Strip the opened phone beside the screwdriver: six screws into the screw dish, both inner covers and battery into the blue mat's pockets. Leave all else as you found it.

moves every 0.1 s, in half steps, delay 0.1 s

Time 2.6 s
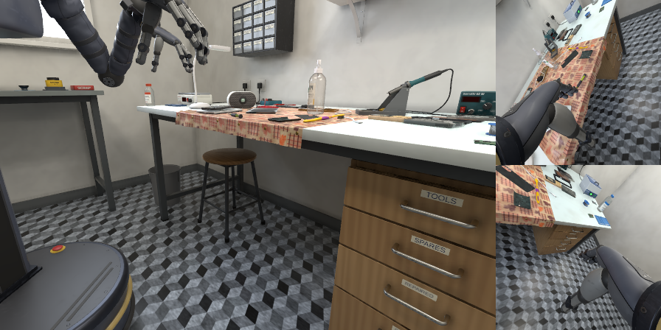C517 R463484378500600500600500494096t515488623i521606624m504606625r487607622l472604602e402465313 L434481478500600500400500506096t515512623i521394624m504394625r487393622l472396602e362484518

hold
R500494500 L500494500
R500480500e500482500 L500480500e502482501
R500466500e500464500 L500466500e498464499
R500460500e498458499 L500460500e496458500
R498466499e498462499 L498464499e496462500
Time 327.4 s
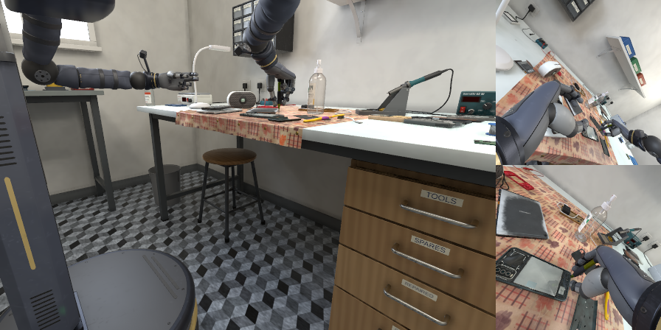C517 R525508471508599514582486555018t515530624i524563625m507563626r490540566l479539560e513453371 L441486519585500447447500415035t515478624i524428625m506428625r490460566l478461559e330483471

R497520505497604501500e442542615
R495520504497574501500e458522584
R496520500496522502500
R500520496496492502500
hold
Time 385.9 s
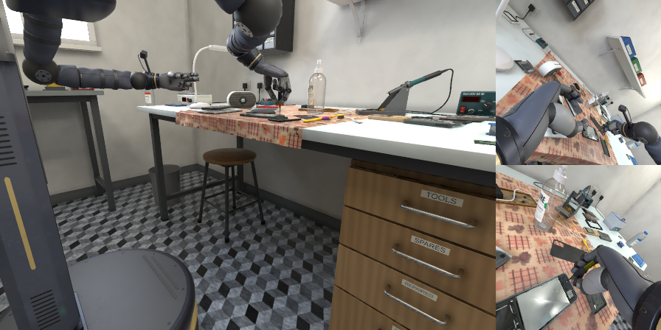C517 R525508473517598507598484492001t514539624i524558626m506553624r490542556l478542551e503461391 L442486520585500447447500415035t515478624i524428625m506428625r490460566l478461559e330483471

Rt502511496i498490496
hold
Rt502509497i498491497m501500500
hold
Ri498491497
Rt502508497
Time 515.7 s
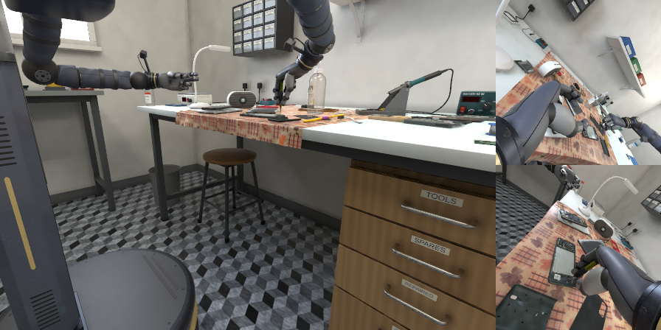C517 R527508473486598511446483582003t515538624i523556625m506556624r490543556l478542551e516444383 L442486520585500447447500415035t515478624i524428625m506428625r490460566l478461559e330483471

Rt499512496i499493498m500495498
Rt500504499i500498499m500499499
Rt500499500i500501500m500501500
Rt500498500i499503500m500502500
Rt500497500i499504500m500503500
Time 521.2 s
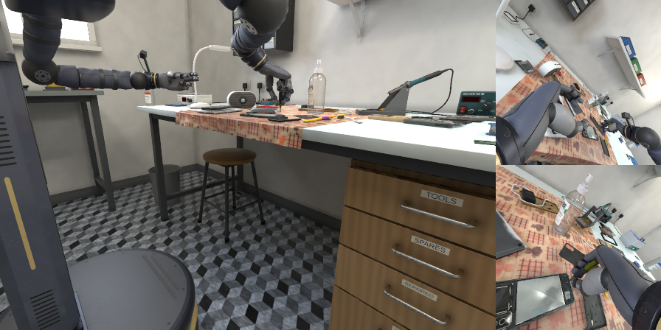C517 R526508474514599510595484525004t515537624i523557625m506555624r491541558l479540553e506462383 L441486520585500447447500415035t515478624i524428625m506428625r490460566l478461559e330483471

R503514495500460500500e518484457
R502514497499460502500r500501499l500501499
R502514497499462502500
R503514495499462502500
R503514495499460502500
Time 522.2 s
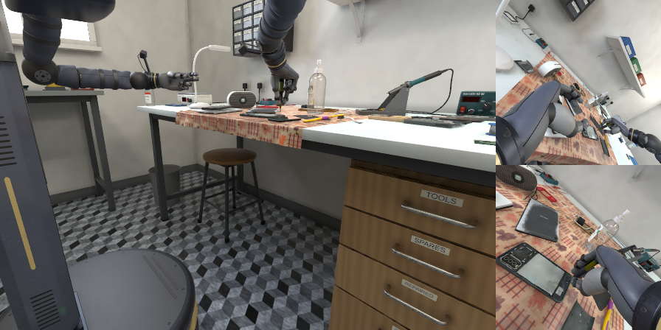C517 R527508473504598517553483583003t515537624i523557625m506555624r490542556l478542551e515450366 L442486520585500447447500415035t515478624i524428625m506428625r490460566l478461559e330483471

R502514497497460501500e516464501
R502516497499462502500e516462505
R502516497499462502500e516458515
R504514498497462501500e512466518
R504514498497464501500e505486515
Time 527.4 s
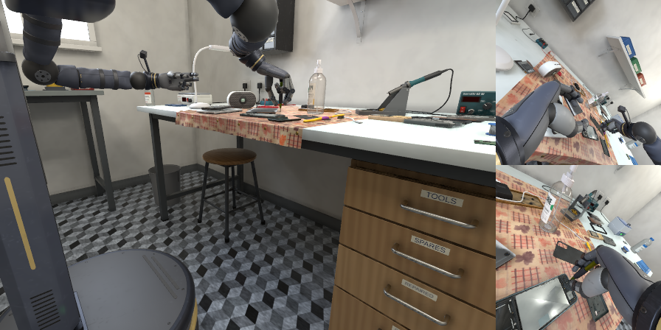C517 R526508474516598506599484496015t515532624i523562625m507562625r490540566l479539560e502464390 L442486520585500447447500415035t515478624i524428625m506428625r490460566l478461559e330483471

hold
R501514498
hold
hold
hold
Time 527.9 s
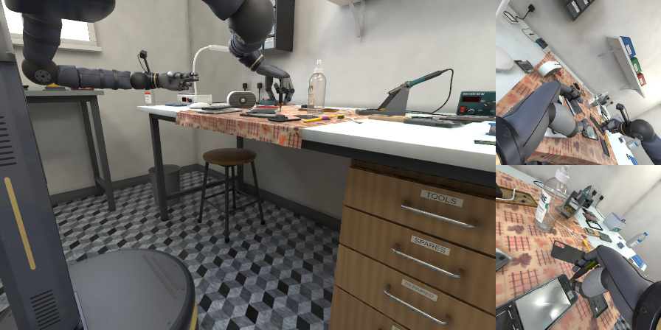C517 R526508474517598505598484491015t515532624i523562625m507562625r490540566l479539560e500464393 L442486520585500447447500415035t515478624i524428625m506428625r490460566l478461559e330483471

hold
hold
hold
hold
hold
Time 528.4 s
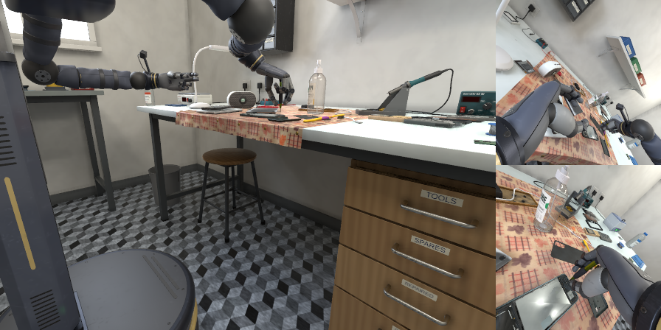C517 R526508474517598505598484491015t515532624i523562625m507562625r490540566l479539560e500464393 L442486520585500447447500415035t515478624i524428625m506428625r490460566l478461559e330483471

hold
hold
Rt500504500i500496500m500495500
hold
Ri500496500m500495500
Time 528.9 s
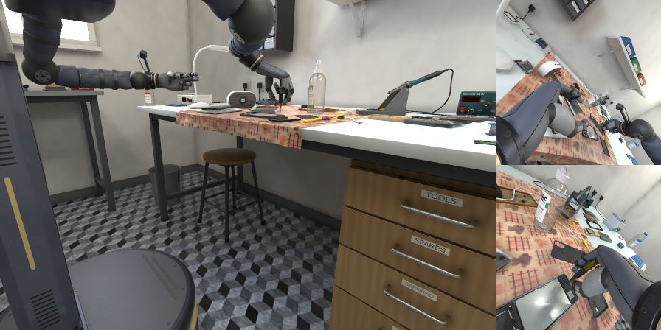C517 R526508474517598505598484491011t515533624i523560625m507560626r490540566l479539560e500464393 L442486520585500447447500415035t515478624i524428625m506428625r490460566l478461559e330483471

Ri500496500
Rt500506498i500498499m499497498r500500499l500500499
Rt501513496i499495498m499494497r500500497l500500497
Rt502519493i498493497m499491496l501500497
Rr500500497
R501514498499498502500t502518493i499491497r500500497l501501497
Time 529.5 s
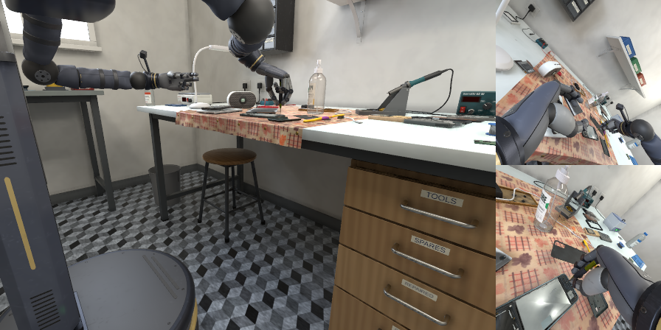C517 R526508474517598505598484491004t515537624i523557625m506555624r491540564l479539557e500464393 L442486520585500447447500415035t515478624i524428625m506428625r490460566l478461559e330483471

R501514498499496502500i499491497
R501514498499492502500r500500497
R499514497500484500500r499500497l500500498
R500514496498478499500
R502514497497474501500t501518493r500501497l500500498
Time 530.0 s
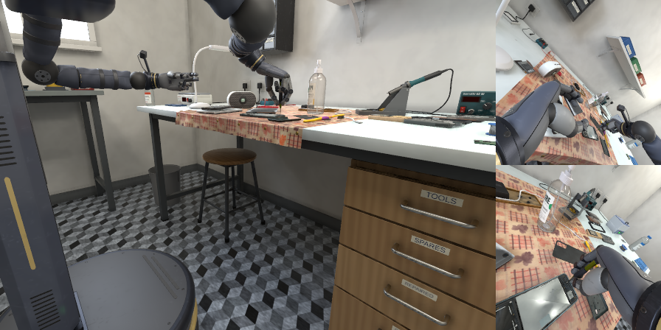C517 R526508474516598507599484498003t516537624i524556625m506555625r490540560l479540554e501464390 L441486520585500447447500415035t515478624i524428625m506428625r490460566l478461559e330483471

R502514497499468502500e519490463
R500514496499462502500
R502514497499460502500r499501499l500501499
R502514497499462502500
R502514497499462502500
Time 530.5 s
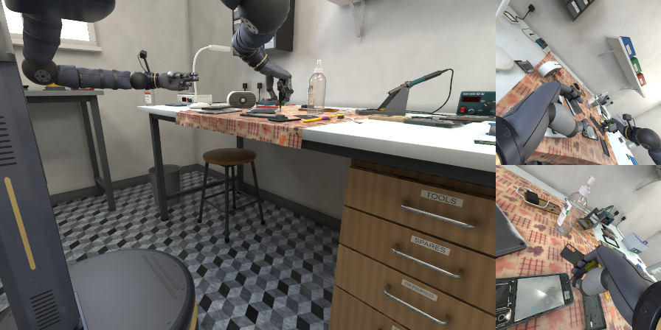C517 R526508474514598511594484529003t516537624i524556625m506554624r490541557l479540552e506461380 L442486520585500447447500415035t515478624i524428625m506428625r490460566l478461559e330483471

R502514497499460502500r500502499l500501499
R503514495500460500500e518478461
R503514495500460500500
R502514497497460501500t499518493
R502514497497460501500
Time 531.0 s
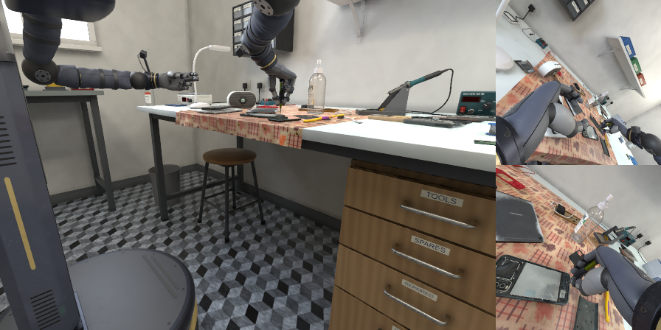C517 R526508473509598515578483561003t517537624i524556625m506554624r490543556l478542551e511456370 L442486520585500447447500415035t515478624i524428625m506428625r490460566l478461559e330483471

R502514497499460502500
R502514497499460502500
R502514497499460502500
R503514495499460502500t498517493
R500514496497460501500
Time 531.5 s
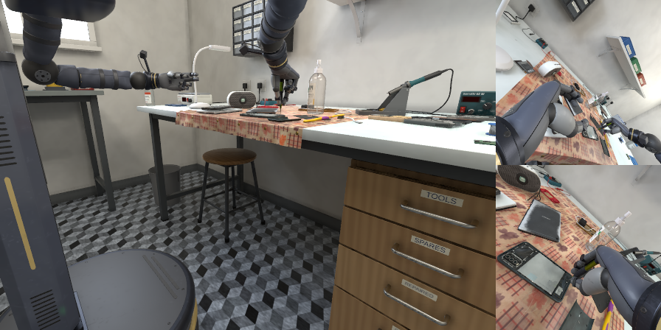C517 R527508473503598517550483585002t516538624i524556625m506554625r490543556l478542551e515449365 L442486520585500447447500415035t515478624i524428625m506428625r490460566l478461559e330483471

R502514497497460501500e519456507
R502514497499462502500i498490496m500493497e520450513
R502514497499464502500e517456518
R503514495497464501500
R504514498497464501500t502518493i498492497m500491495
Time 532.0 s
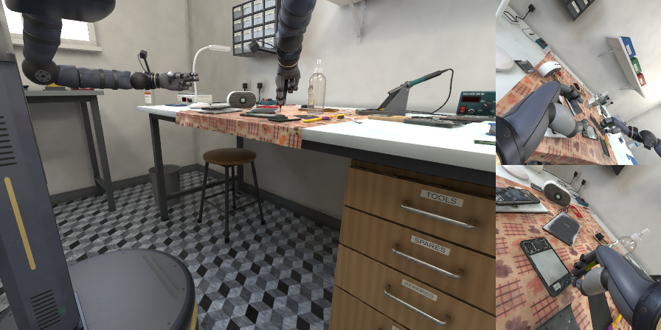C517 R527508473497598517516483597002t515538623i524556625m506555625r490543556l478542551e520437367 L442486520585500447447500415035t515478624i524428625m506428625r490460566l478461559e330483471

R504514498498464499500
R502514497498462499500
R501514498499460502500
R500514500499460502500
R498514499497460501500
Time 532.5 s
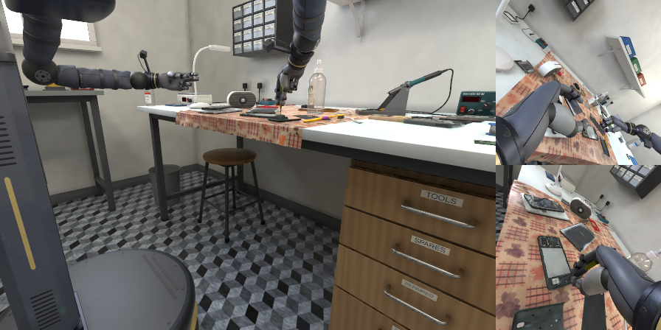C517 R528508473491598515482484597002t516538623i525556625m507555625r490543556l478542551e519440371 L442486519585500447447500415035t515478624i524428625m506428625r490460566l478461559e330483471

R498514499497464501500
R498514499499468502500
R499514497500472500500
R499514497498478499500
R498514499497484501500
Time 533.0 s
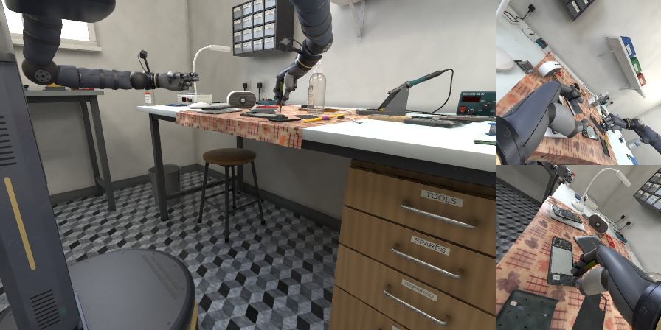C517 R528508473487598512453483587002t516538623i525556625m507555624r490543556l478542551e517444379 L442486520585500447447500415035t515478624i524428625m506428625r490460566l478461559e330483471

R498514499497490501500
hold
hold
hold
Rt500513496i498494498m499494498
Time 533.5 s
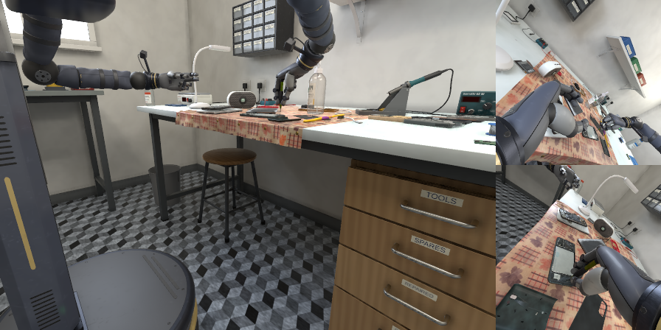C517 R528508473486598511447484583002t516538623i525556625m507554624r490543556l478542551e516444382 L442486520585500447447500415035t515478624i524428625m506428625r490460566l478461559e330483471

Rt500504498i499498499m500498499
Rt500499500i500501500m500501500
Rt500498500i500502500m501502500
Rt500497500i500503500m500503500
Rt500497500i500503500m500504500
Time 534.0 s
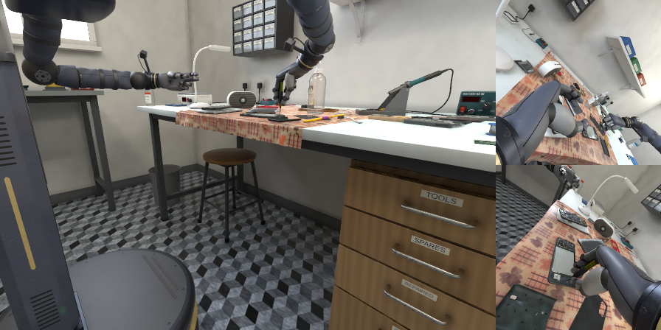C517 R528508473486598511446484583006t516536624i525558625m506556625r490543556l478542551e516444382 L442486520585500447447500415035t515478624i524428625m506428625r490460566l478461559e330483471

hold
Rt500499500i500501500
R499512497498502499500t500499500i500501500m500502500r500498504l500499503
R499512497498518499500t499499500i499501500m500502500r500499503e505496477
R499512494499536502500t499498500r500498507l501498506e509494453
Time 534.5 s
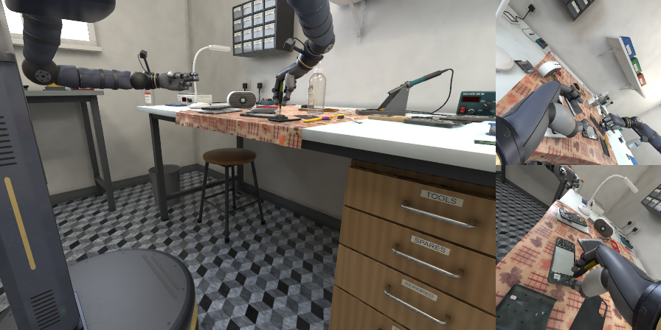C517 R528508473487599511447484583012t516534624i525561625m506560625r490543557l478541551e517444382 L442486520585500447447500415035t515478624i524428625m506428625r490460566l478461559e330483471

R499514494497552501500t499498501l500499503e509490442
R498514496498562499500r500500504e515474448
R495514497500558500500r500500502l500500502e517456466
R495514497500544500500r500500502e514456485
R495514497500534500500e510466499
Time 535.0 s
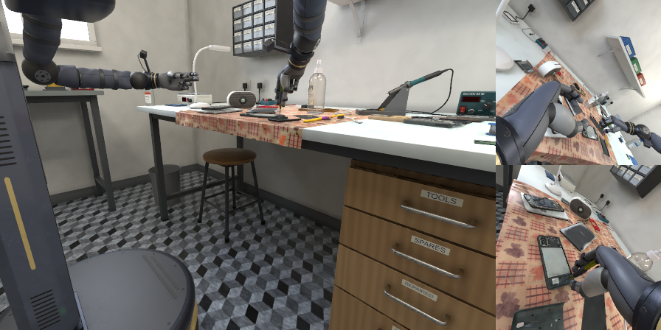C517 R528508473493599515491484598016t515531625i524562625m506562625r490541564l478540556e520437370 L442486519585500447447500415035t515478624i524428625m506428625r490460566l478461559e330483471

R495514497499530502500r500500502l501500502e506480499
R495514497499530502500r500499501e498508492
R495514497497534501500e489542481
R495514497497542501500e476574475
R498514496497550501500e470580481
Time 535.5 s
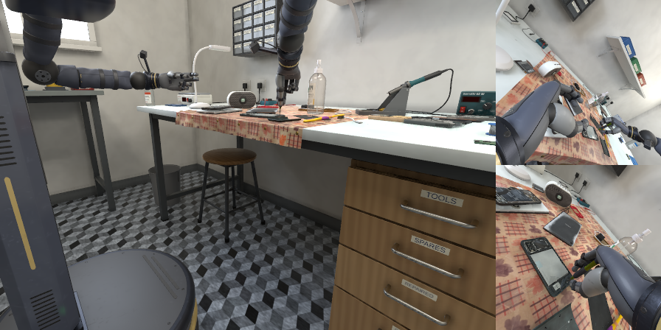C517 R527508473497598517521484596016t515531625i524562625m506562625r490540566l479539559e521435367 L442486520585500447447500415035t515478624i524428625m506428625r490460566l478461559e330483471

R499514497498558499500e470570495
R499514502498568499500e469566515
R499514502500578500500e467564536
R496512502500584500500e464558555
R496512502498584499500e463550572
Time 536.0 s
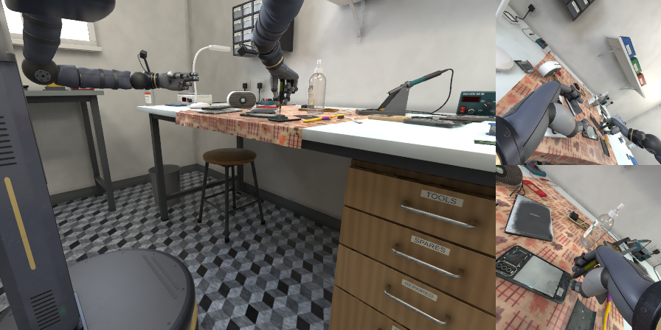C517 R527508473507598516571484568016t515531625i524562625m506562625r490540566l479539559e513453368 L442486520585500447447500415035t515478624i524428625m506428625r490460566l478461559e330483471

R496512502497584501500e460542584
R496512502497580501500e456534586
R496512502497566501500e460524577
R496512502497548501500e469514559
R499512502498526499500
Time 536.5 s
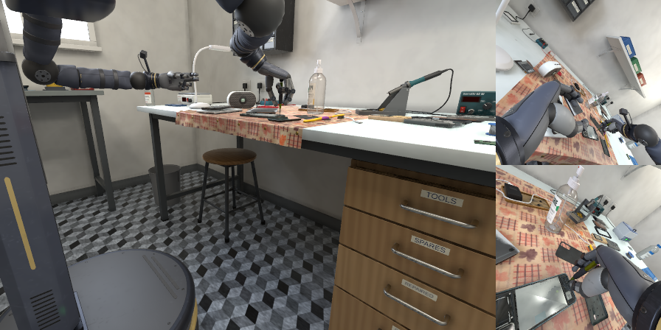C517 R526508474516599507599484503016t515531625i524562625m506562625r490540566l479539559e503462388 L442486520585500447447500415035t515478624i524428625m506428625r490460566l478461559e330483471

R500512500
hold
R499512497
R498512499499500502500
hold
hold
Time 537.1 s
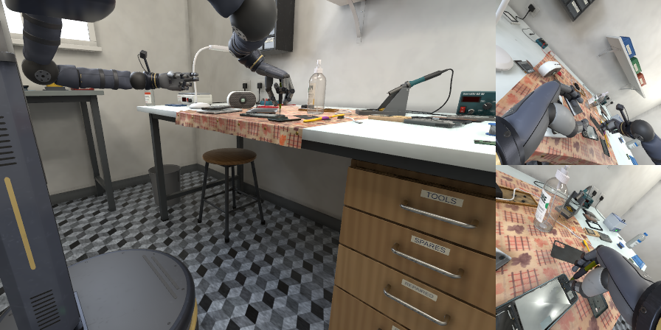C517 R526508474517598505598484492016t515531625i524562625m506562625r490540566l479539559e502463392 L442486520585500447447500415035t515478624i524428625m506428625r490460566l478461559e330483471

hold
R497512498495500504500
R494512498494502506500
hold
hold
hold
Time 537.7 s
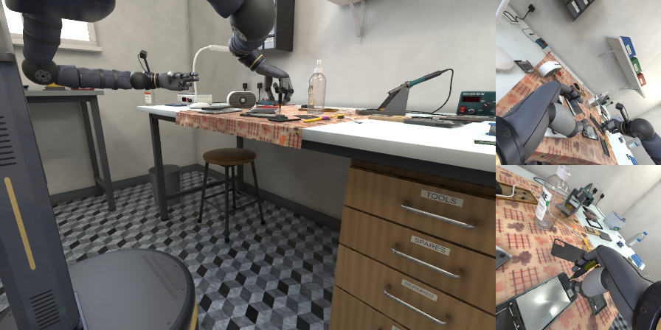C517 R526508474515599503598485491016t515531625i524562625m506562625r490540566l479539559e501463394 L442486520585500447447500415035t515478624i524428625m506428625r490460566l478461559e330483471

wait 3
Rt500506500i500495500m500496500
hold
Rt500506500i500495500m500496500
Rt500502499i499499499m499500500
Rt501509496i499496498m500498498r500501498l500500499
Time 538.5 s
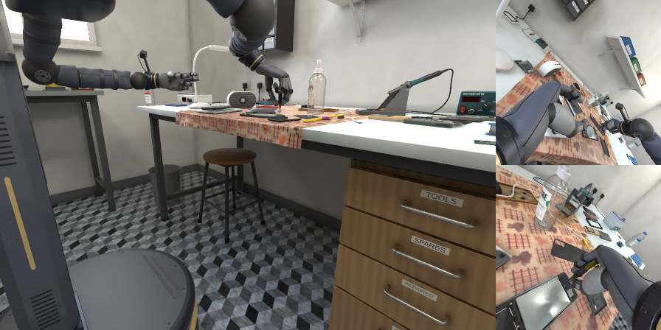C517 R526508474515599503598485491007t515536625i524559625m506558625r490540566l479539559e501463394 L442486520585500447447500415035t515478624i524428625m506428625r490460566l478461559e330483471

Rt502516494i498492497m500494497r500500497l500500497
Rt502518493i498490497m500493497r500500497
Rr500500497
Rt502518493i498490496m499493497r500500497l501501498
Rr500500497l501501498
Rr500500497l501501498
Rm500496498r500500497l500500498
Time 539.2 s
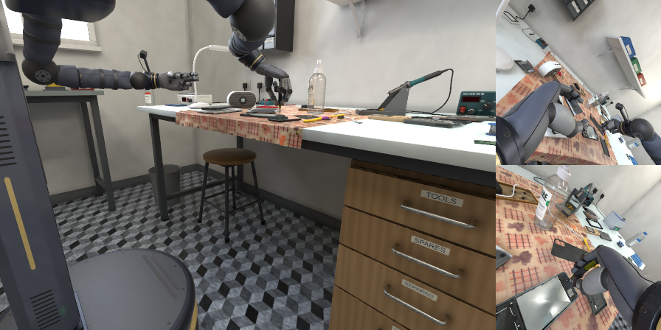C517 R525508474515599503599485491003t515538624i524557625m506555623r490540561l479540555e501463394 L442486520585500447447500415035t515478624i524428625m506428625r490460566l478461559e330483471

hold
R501508498i498490496r500501498l500500498
R503504499
R504498500
R502496501r499501499l500501499
R502494501t502515495i498491497m500498499
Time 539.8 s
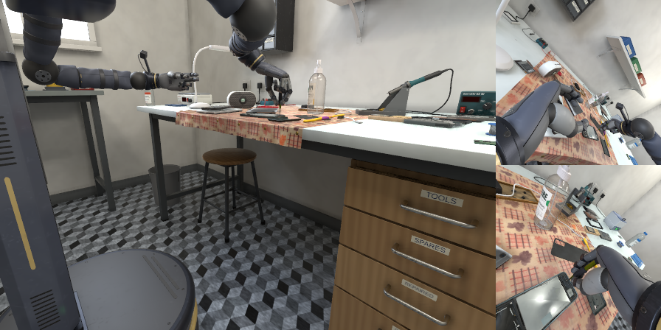C517 R526508474514599503599486491002t515538624i524558625m506554623r491541557l479540552e501463394 L442486520585500447447500415035t515478624i524428625m506428625r490460566l478461559e330483471

Rt502512496i498492497m500499500
Ri498491497r500501499
Rt502511496
Ri497490497m500497499r500502499
hold
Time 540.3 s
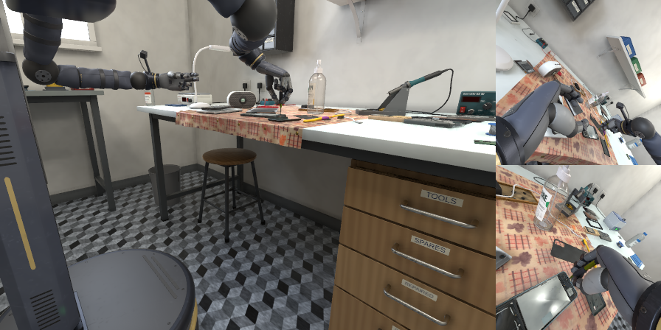C517 R526508474514599503599486491003t515539624i525558626m506555624r490542556l478541551e501462394 L442486520585500447447500415035t515478624i524428625m506428625r490460566l478461559e330483471

hold
hold
Rt501510497m500499500
hold
Rt501509497
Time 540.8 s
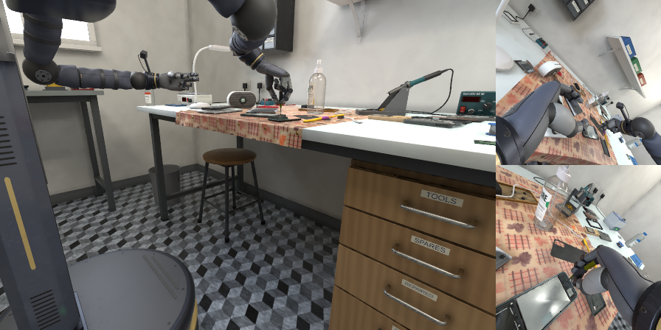C517 R526508474514599503599486491003t515539624i524558626m506554624r490543556l478541551e501462394 L442486520585500447447500415035t515478624i524428625m506428625r490460566l478461559e330483471

Rt502509497i499492497m500500499
Rt502508498
Rt502507498m500501500
hold
Rt502508497m500499500
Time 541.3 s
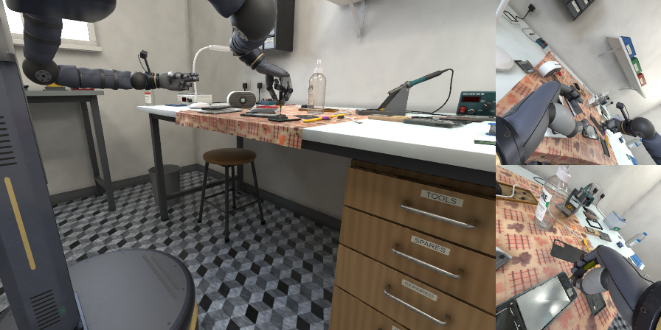C517 R526508474514599503599486491003t515538624i525558626m506555624r490543556l478541551e501462394 L442486520585500447447500415035t515478624i524428625m506428625r490460566l478461559e330483471

hold
R498500499500496500500
R499500497500482500500
R501500498500468500500t502509497i497491497
R502498497500464500500t502510497
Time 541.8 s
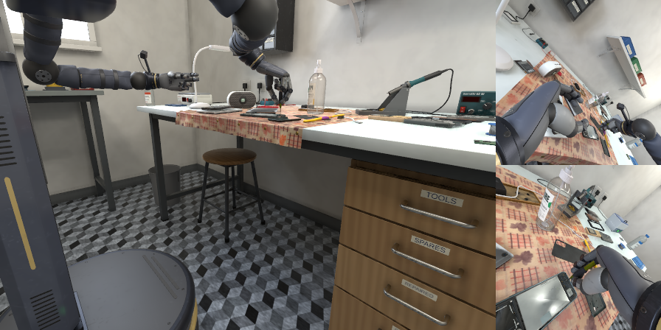C517 R526508474514599503599486497003t515538624i525558626m506555624r490543556l478541551e502462392 L442486520585500447447500415035t515478624i524428625m506428625r490460566l478461559e330483471

R502498497500464500500
R501500498500464500500e522484462
R503500499500464500500t502509497
R503498499500464500500t502510497i498490496m500499499
R501496498500464500500t502511496m500498499
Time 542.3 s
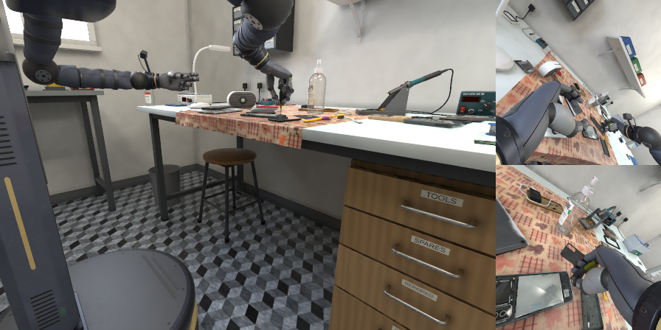C517 R526508473513599508594486531003t515538624i524558626m506554624r490543556l478541551e508459381 L442486520585500447447500415035t515478624i524428625m506428625r490460566l478461559e330483471

R501498498502466501500t502509497m500499500
R503498499502466501500t502511496
R504500498500464500500t502509497
R504500498500464500500i498491497
R503500499500464500500t502508498m501500500
